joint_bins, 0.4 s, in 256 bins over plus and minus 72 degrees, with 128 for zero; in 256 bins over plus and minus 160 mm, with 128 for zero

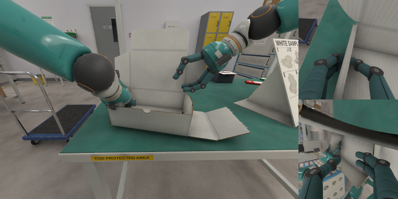R joints 87 65 -82 87 -43 44 -76, 553 -111 137, 10 74 -67, 8 -67 -73, 35, tips 0 -27 146, 12 25 147, -12 26 147. L joints 97 44 -107 105 -152 62 21, 576 100 30, 71 -1 -70, -2 -100 0, 4, tips 0 10 144, 12 -10 145, -12 -12 146. Torso joints 462. Base. Head 0 26. Camera 199 0 240, 90 0 -43, 0 -100 0

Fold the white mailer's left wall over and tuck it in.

128 128 128 128 128 128 128 72 128 128 128 128 128 128 128 128 128 127 127 128 127 127 128 128 0 128 128 128 128 128 128 128 129 128 128 128 128 128 128 128
